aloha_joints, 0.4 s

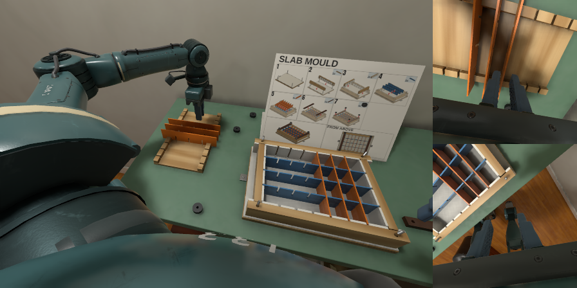R joints 100 42 -85 115 -78 98 -107, 391 -146 210, 0 0 -100, 0 -100 0, 41. L joints 77 71 -79 90 86 -89 -44, 459 437 90, 0 0 -100, 89 45 0, 17. Torso joints 416. Base. Head 40 46. Camera 91 52 485, 53 45 -72, 64 -77 0
[1.344, 1.233, -1.383, 1.567, 1.500, -1.547, -0.771, 0.15, 1.742, 0.741, -1.479, 2.002, -1.365, 1.710, -1.862, 0.37, 0.416, 0.000, 0.000, 0.000, 0.698, 0.801]

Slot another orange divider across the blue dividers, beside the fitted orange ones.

[1.299, 1.225, -1.395, 1.555, 1.484, -1.492, -0.774, 0.15, 1.742, 0.740, -1.479, 2.001, -1.365, 1.710, -1.862, 0.37, 0.416, 0.000, 0.000, 0.000, 0.698, 0.800]
